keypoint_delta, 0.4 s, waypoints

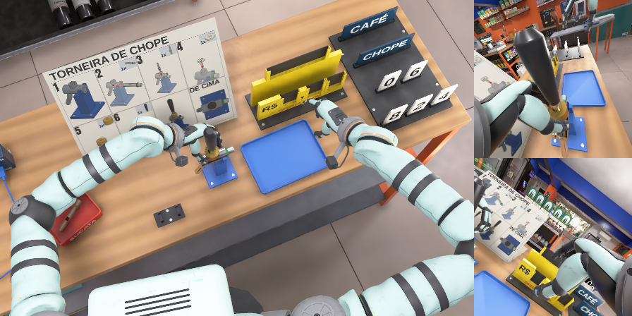R 174 1117 518, -34 91 24, -36 -37 86, 40, tips 12 3 104, 13 76 105, 5 36 62. L -62 1203 470, 37 89 -27, -56 -2 -83, 39, tips 15 -13 105, 18 -66 105, 3 -65 105. Base. Camera 2197, 0 94 35, 100 0 0

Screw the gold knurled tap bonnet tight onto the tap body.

R501501501500499499500499499t500500500i500500500m500500500 L493501449571499587466497611t498501500i500501500 B500500500
